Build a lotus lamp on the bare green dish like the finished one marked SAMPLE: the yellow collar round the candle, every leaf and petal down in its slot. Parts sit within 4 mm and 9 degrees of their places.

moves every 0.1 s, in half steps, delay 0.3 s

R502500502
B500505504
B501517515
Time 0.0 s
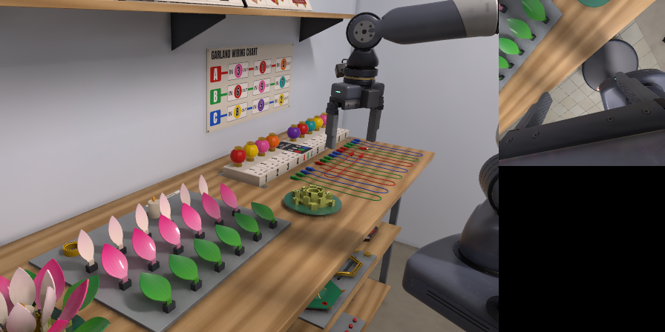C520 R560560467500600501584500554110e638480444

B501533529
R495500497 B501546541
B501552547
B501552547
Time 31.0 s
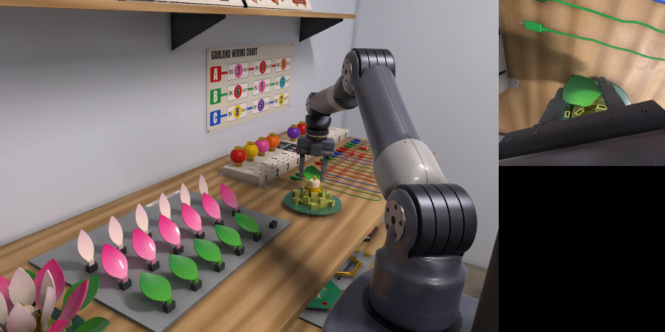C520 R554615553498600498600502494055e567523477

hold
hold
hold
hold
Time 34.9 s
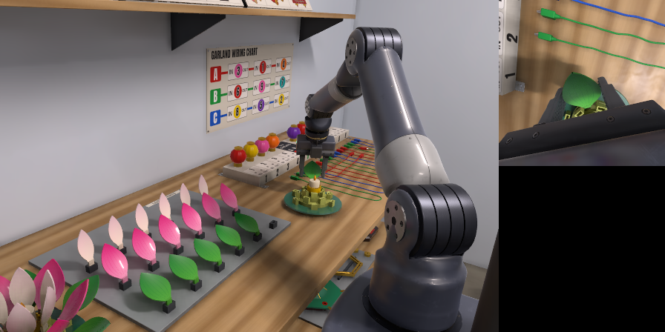C520 R554612553502598521600499495055e566513469

R500498498
hold
hold
hold
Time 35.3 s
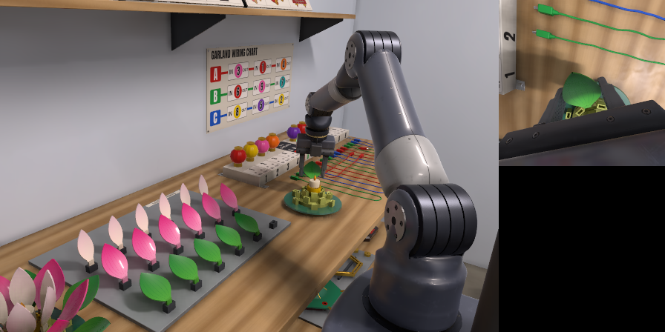C520 R554612553500599515600501493055e566514471

R502500498502500500500
R502504500506500501500
R502508500508498500500
R502510498
R500508498
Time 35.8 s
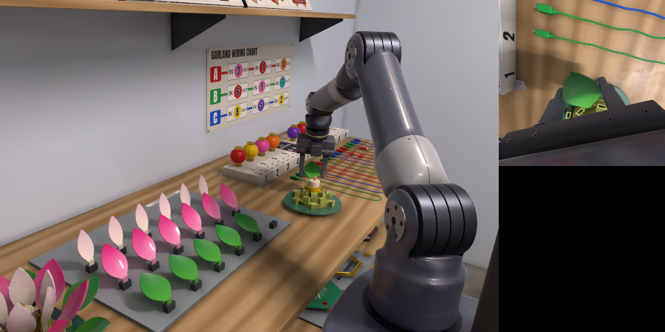C520 R554612553500599516600501493055e566514470

R500510500
R500510500
R500510498
R500510498
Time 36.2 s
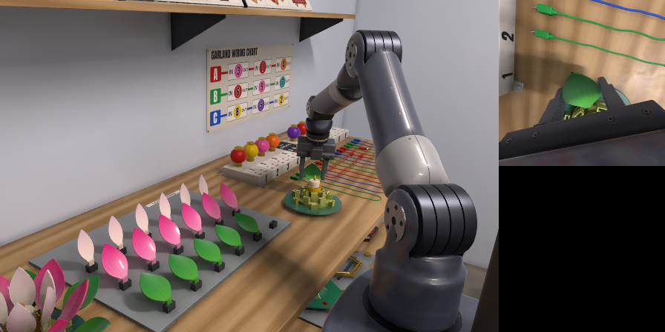C520 R554615553500598518600501494055e566514471

R500510498
R500508498
hold
hold
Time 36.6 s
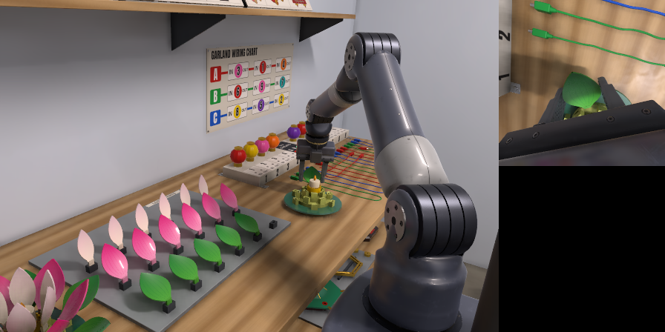C520 R554617553500598518600501494055e566515471

hold
R502498498500500500512
hold
hold
hold
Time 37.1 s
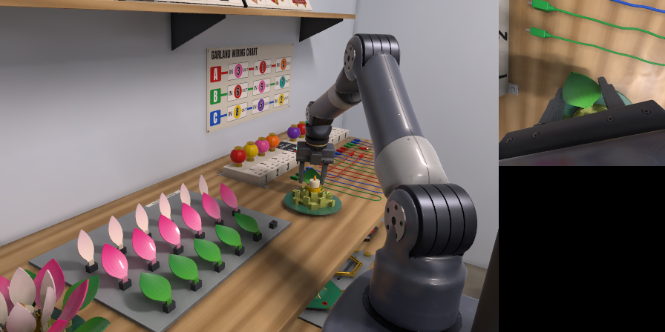C520 R554618553500598518600501494055e566515472

R500490500
R500478500
R497456493
R488432482500496500500
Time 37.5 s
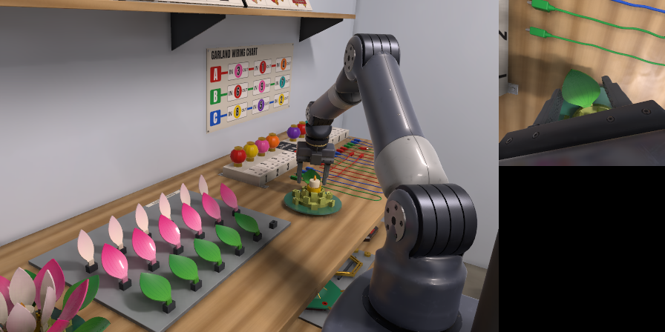C520 R554618553500598518600501494067e566515471

R472424459498486500500
R453438426494472499500
R438456404491462498500
R433470397489456498500
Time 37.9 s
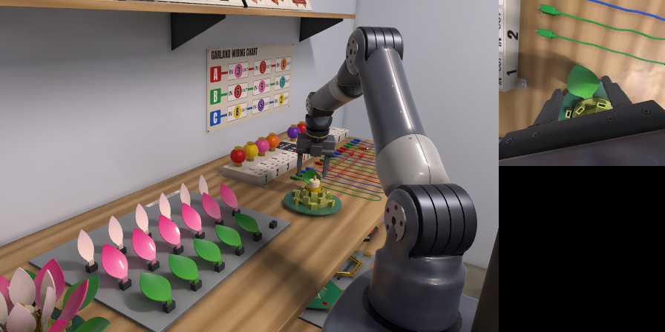C520 R552607551500598518600501497067e566508465

R433482397489454498500
R433490395489454498500
R432496393489454496500
R434500393491454496500
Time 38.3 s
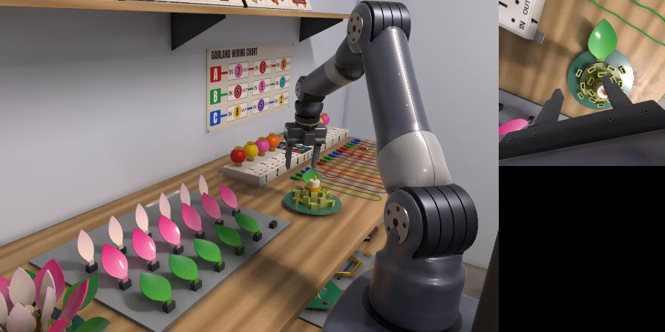C520 R539598531497599512597500525067e561498452

R435504395491454494500
R435510397493456493500
R435516399493456493500
R438520402493456493500
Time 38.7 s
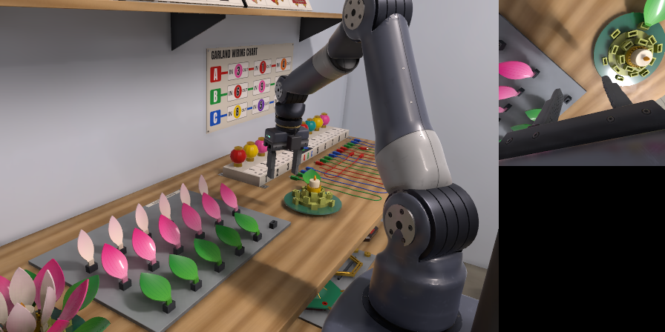C520 R524598508497600504582500557067e556492441

R446526413493464495500
R457534427495476497500
R470534451498486498500
R485528476
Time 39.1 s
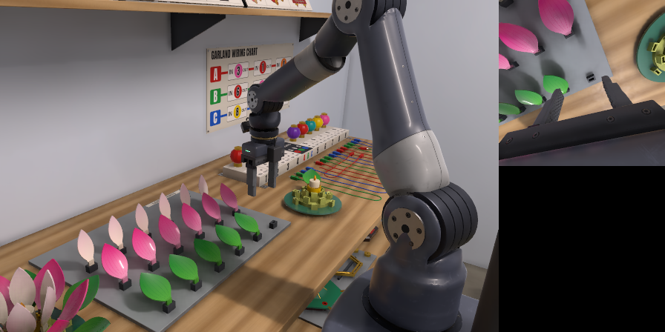C520 R510601486503600499560499580067e550491434

R497520493
hold
hold
hold
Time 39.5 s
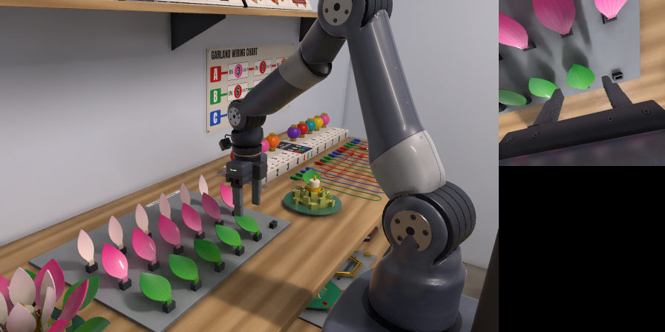C520 R505608477504600498553499585067e545493434

hold
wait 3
R502506502
R502514502
R502526500
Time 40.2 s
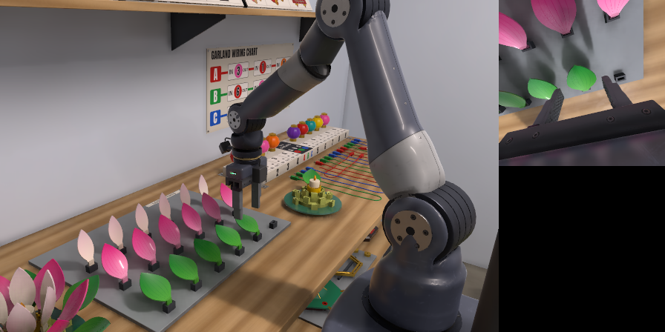C520 R505609477504600498553500585067e545493434

R502536500
R502538500
R502534500
R502524500
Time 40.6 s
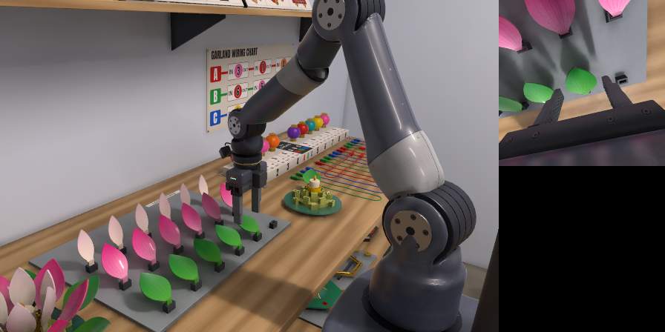C520 R505614478504600498553500585067e543495437

R500514500500500500483
hold
hold
hold
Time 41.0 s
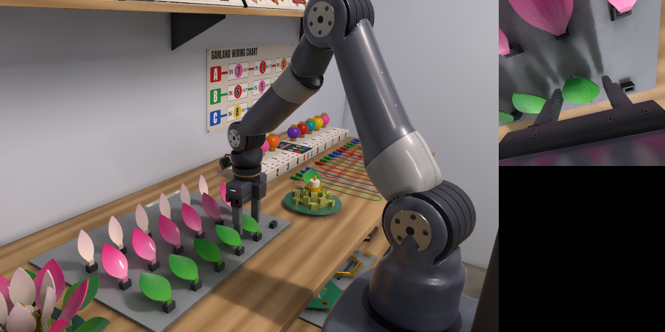C520 R505620478504600498553500585067e541497439

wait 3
R502496500
R502490500
R502480500
R502472500
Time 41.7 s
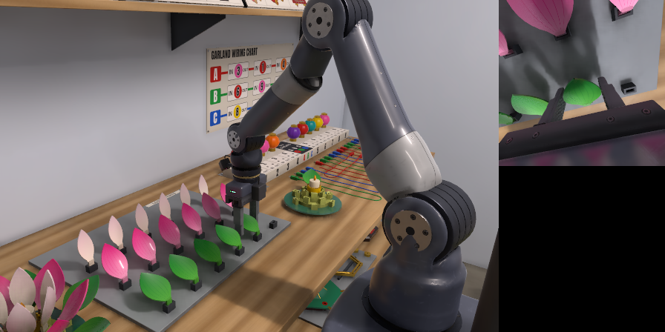C520 R505620478504600498553500585055e541497439

R506464509
R510458522
R521460545
R531464567502500502500
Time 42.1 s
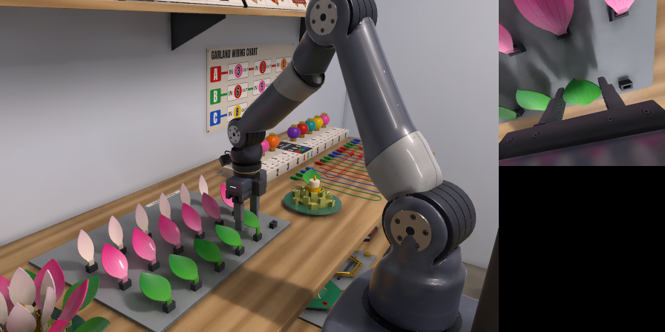C520 R505616478504600498553500585055e543495437

R540468590
R547474603502502502500
R550482610
R550488612502502502500
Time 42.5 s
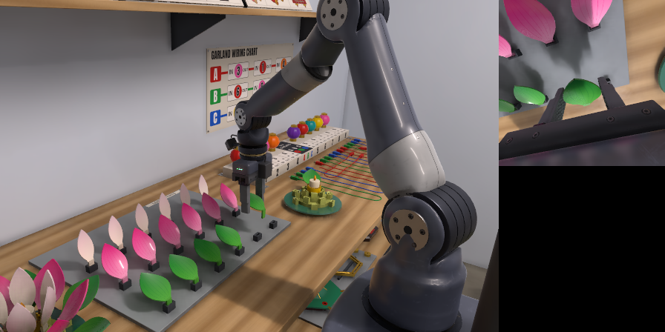C520 R510607489503600499553499585055e548495440

R550494612
R550498610502502502500
R547506607
R547514603502502502500
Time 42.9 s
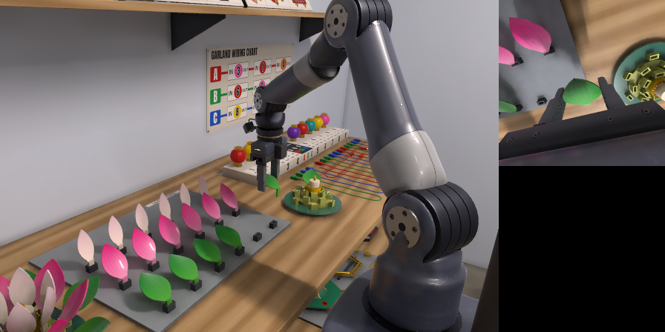C520 R521603514502600499554500584055e553501452

R539526586
R528532562
R514528532
R506522511
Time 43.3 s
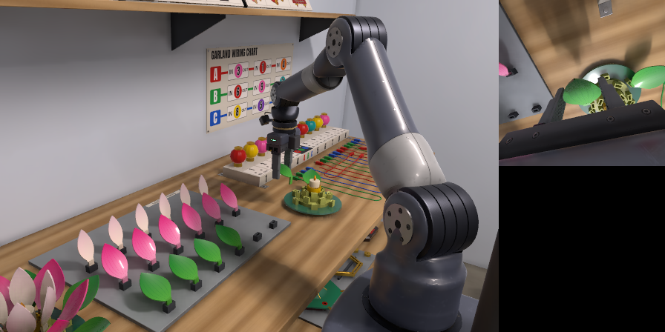C520 R531606537501600500555500584055e556512466

R502512502
hold
hold
hold
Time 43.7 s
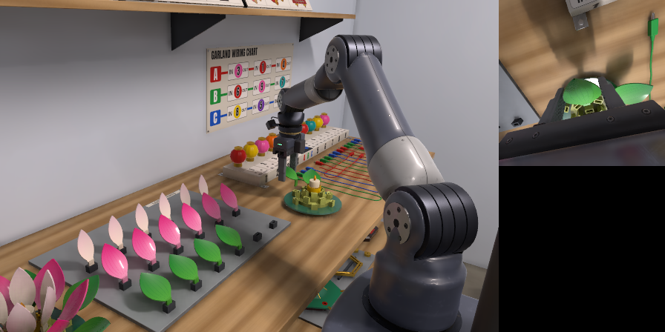C520 R534612543501600500555499584055e556517470

hold
hold
R499498496
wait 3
R500500498
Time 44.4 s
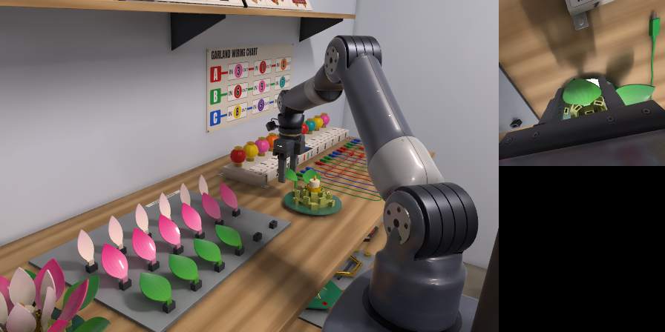C520 R534612543501600500555499584055e556517470

R497504496500496500500
R497508494500494498500
R497510496
R500510498500498500500
R502510498
R502510498
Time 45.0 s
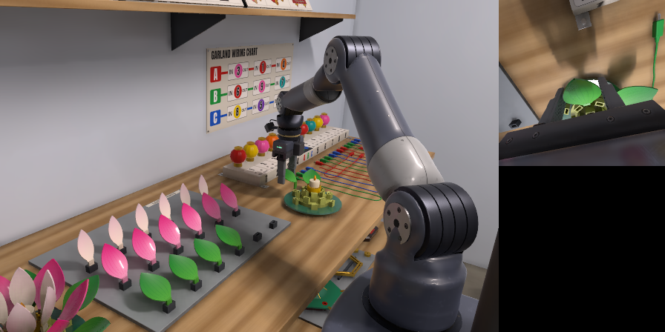C520 R533613542502600500553499585055e555517470

R500510498
R502512498
R501512496
R501510496
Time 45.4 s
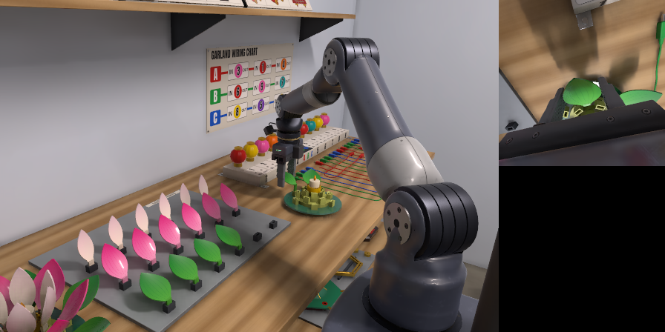C520 R533615543502600500552499585055e555518471

hold
hold
hold
R502500498500500500512
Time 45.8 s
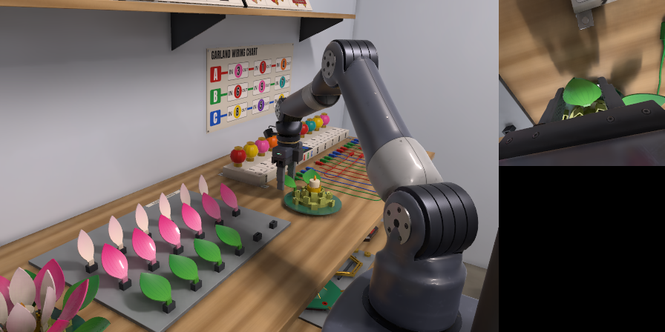C520 R533618543502600500552499585055e555519471

hold
hold
R500498498
R500492498
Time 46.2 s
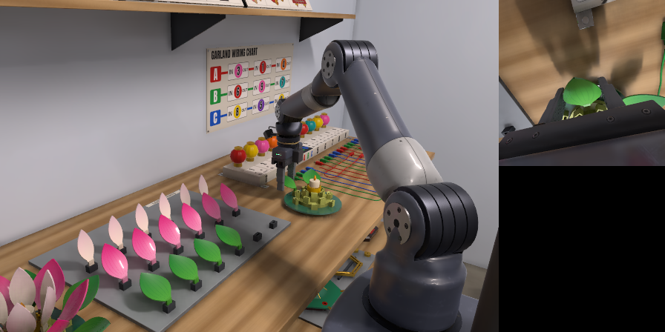C520 R533618542502600500552499585064e555519471

R500480498
R499460494
R495436487
R484428462
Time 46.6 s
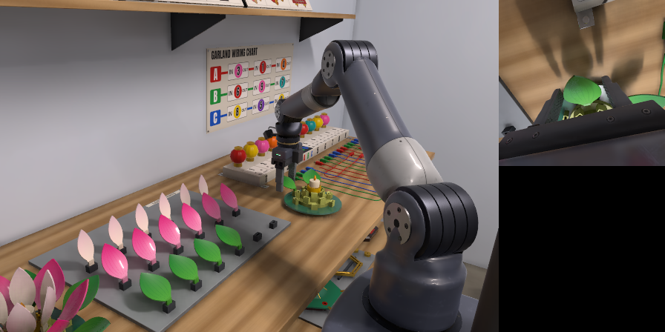C520 R533617542502600500552499585067e555518471

R465442427
R452462399498500498500
R450474388
R449482386
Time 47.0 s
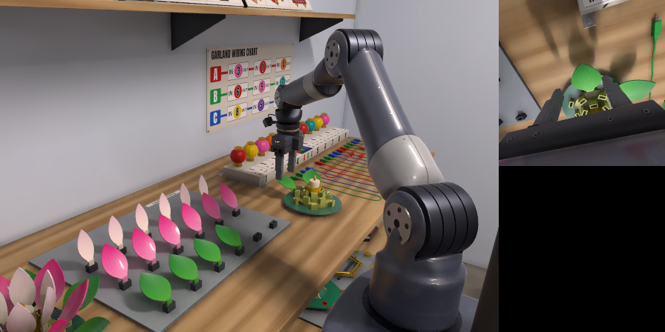C520 R530605537502600501552499585067e555508462

R447488386
R447494384498500498500
R447498386
R447502386
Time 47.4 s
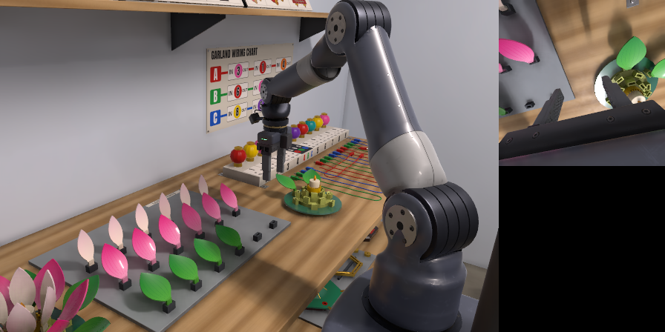C520 R519600513503600500552499585067e552497447

R447504386498502500500
R450508390498502498500
R451516393
R455522405
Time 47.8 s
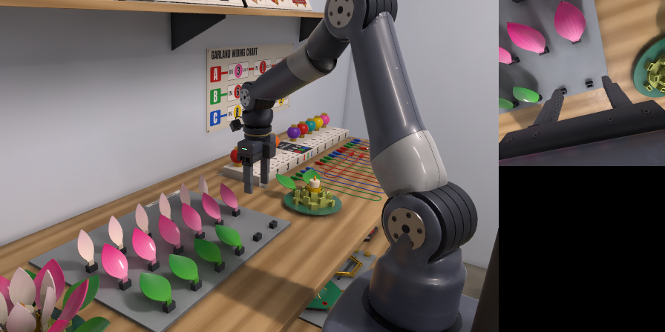C520 R507600488503600500552499585067e549492434

R464528421
R477530445498500500500
R488528472
R496520491
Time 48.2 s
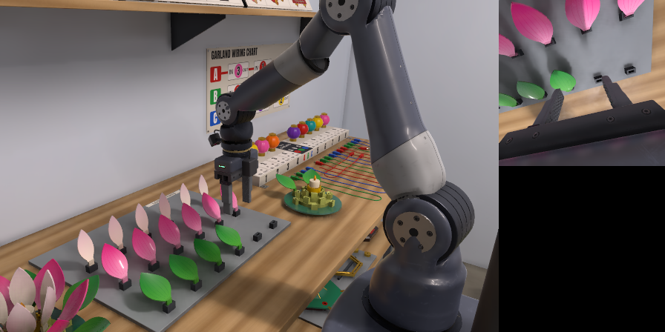C520 R497604466504600499553499585067e544490426

hold
hold
hold
hold
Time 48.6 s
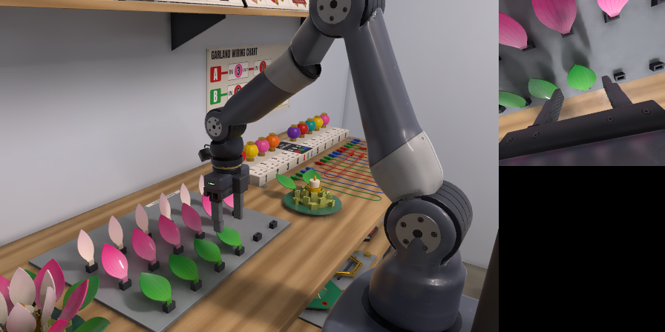C520 R494609461504600498553499585067e541492426

hold
R502500502
hold
R502500502
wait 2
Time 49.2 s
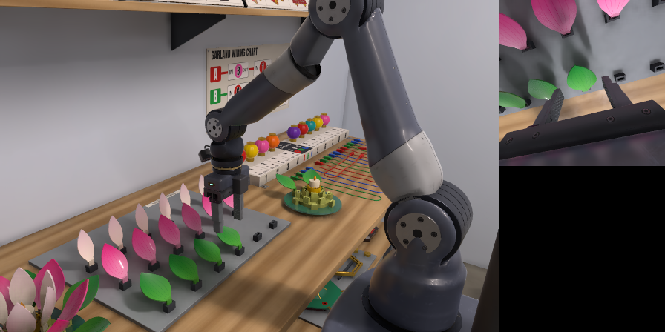C520 R494609461504600498553499585067e541492427

R502504500
R502512500
R502526500
R502536500
R502538500
R502534500
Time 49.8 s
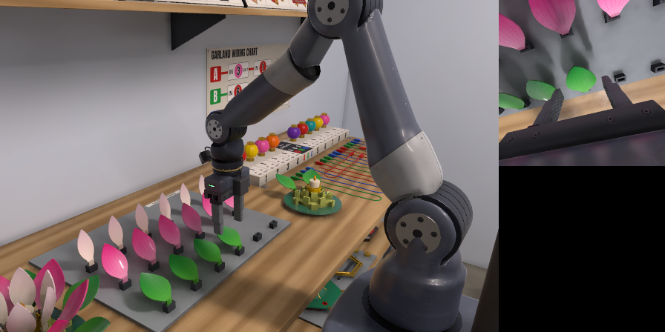C520 R494611461504600498553499585067e540493428

R502524500
R502514500500498500483
hold
hold
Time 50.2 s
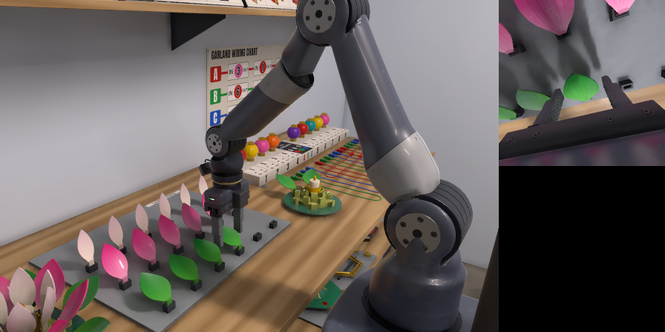C520 R494619461504600498553499585067e536496431

hold
hold
R502494500
R502488500
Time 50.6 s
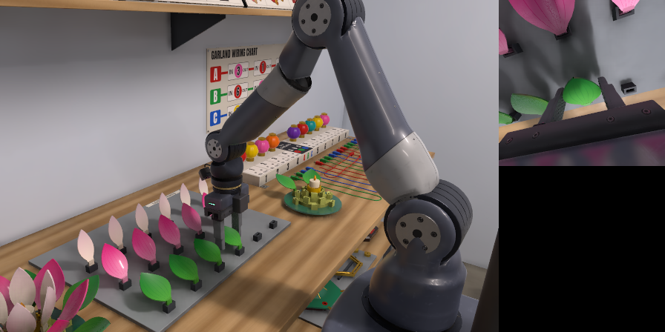C520 R494620461504600498552499585055e535496431

R502478500
R502468502
R512460512500504500500
R528456527500510500500
R548456546500524500500
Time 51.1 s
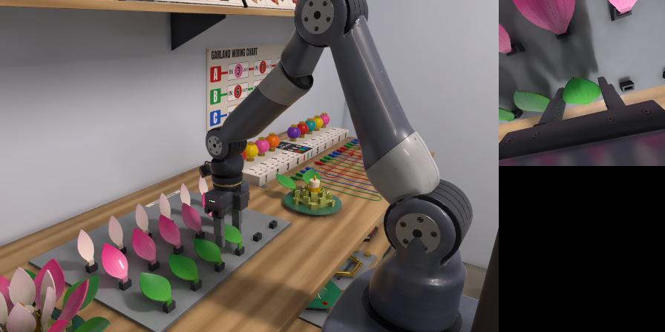C520 R494617461504600498552499585055e538494429

R563458561500540500500
R571464570500552502500
R571470572500558500500
R571472574500562500500
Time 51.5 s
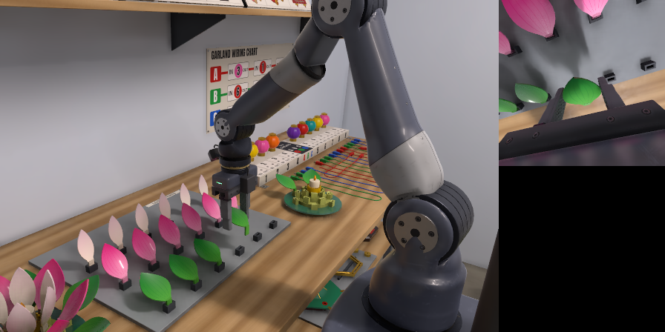C520 R502608468504600498563500578055e547490429

R574474575502564500500
R573478573502562500500
R573482573502562500500
R574484575502562500500
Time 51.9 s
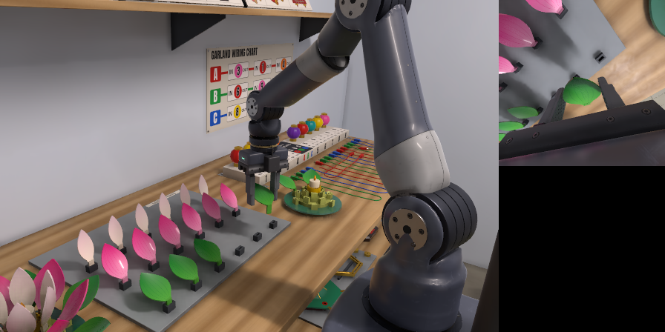C520 R517601484501600496591501543055e556489434

R574486577502562500500
R574490575502562498500
R574492577502562498500
R576496577502562500500
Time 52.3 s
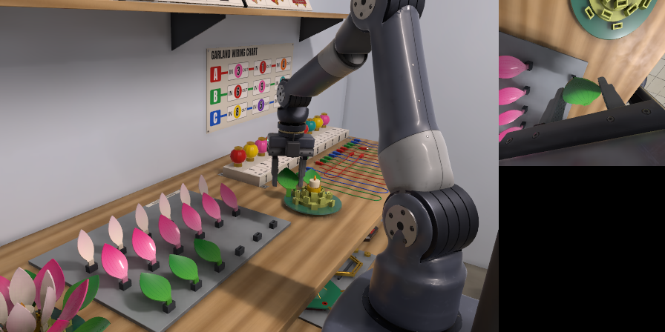C520 R534597501499600497600501496055e562490440

R576500577502562500500
R576504577502564498500
R576512577502562498500
R573524573502558498500
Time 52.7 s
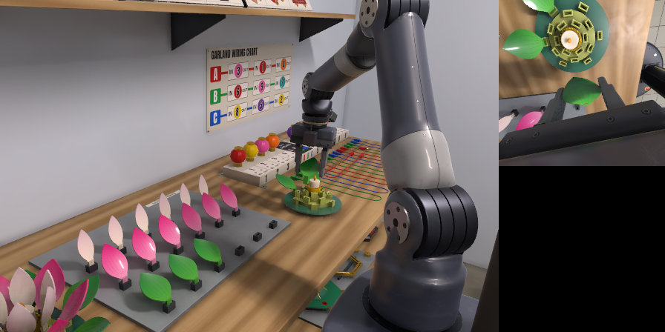C520 R550596517498600498587501452055e568495449

R569538570502552500500
R551552553502536500500
R533560532502520500500
R515550513502508498500
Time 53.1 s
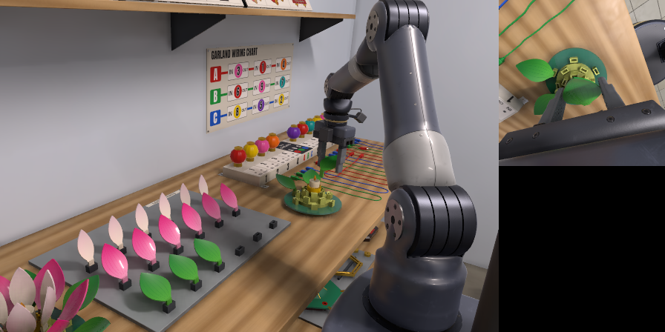C520 R566600534499600499557500418055e574503461

R504532501
R500514498502500500500
hold
hold
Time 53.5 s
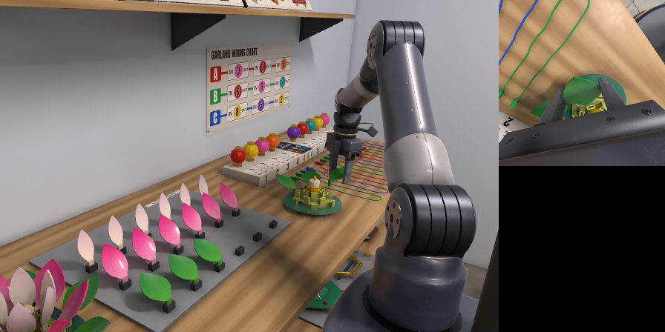C520 R573611540499600500545500411055e576510468

R500498498
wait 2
R500498498
R499498496
hold
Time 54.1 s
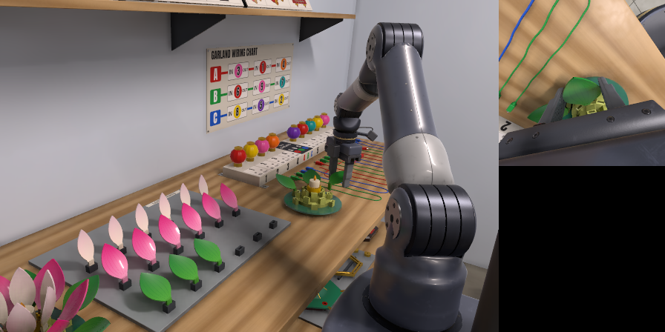C520 R572612540499600501545501411055e576510468

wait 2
R502500500
R504504499498498500500
R504508499
R504510499498498498500
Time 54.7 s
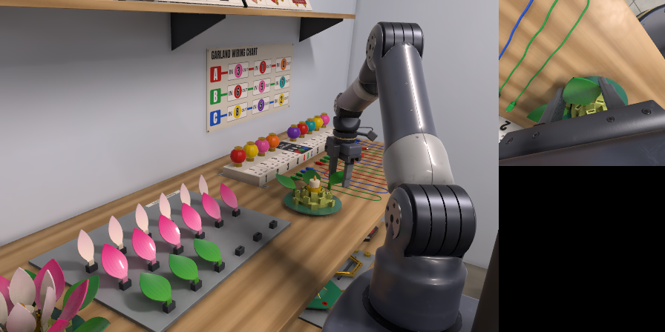C520 R572612540499600501545501411055e576510468

R502510498
R500510498500500500500
R500510498
R500510498
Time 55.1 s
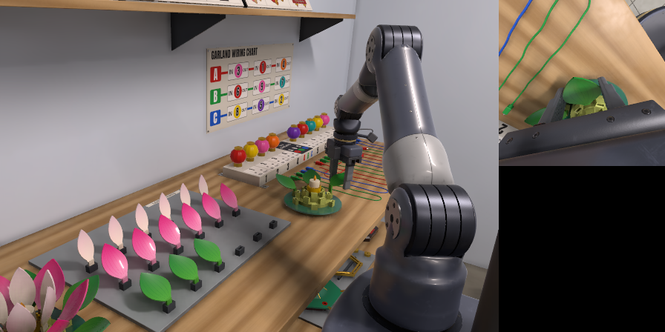C520 R573614540500600499546499411055e576511469

R500510498
R500510498
R500508498
hold
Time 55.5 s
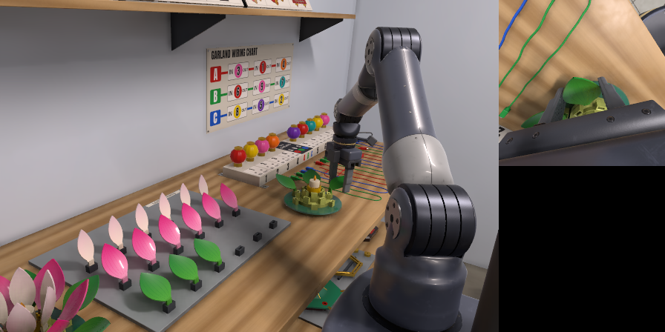C520 R573617540499600499546499411055e576512470

hold
hold
R500500498500500500512
hold
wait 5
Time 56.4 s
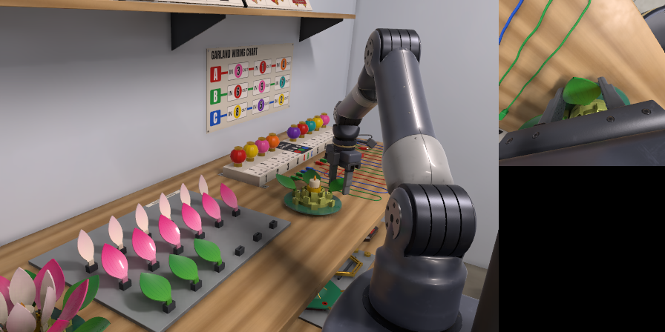C520 R573618540499600499546499411055e576513470

hold
R502492500
R502478500
R497458494500498500500
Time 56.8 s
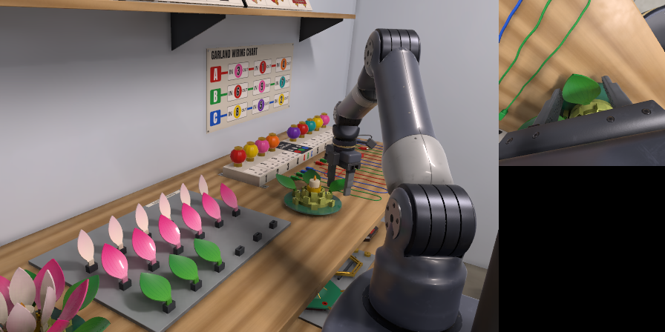C520 R573618540499600499546499411067e576513470

R487434486500496500500
R469424467500488500500
R448434441500472500500
R432454424498458500500
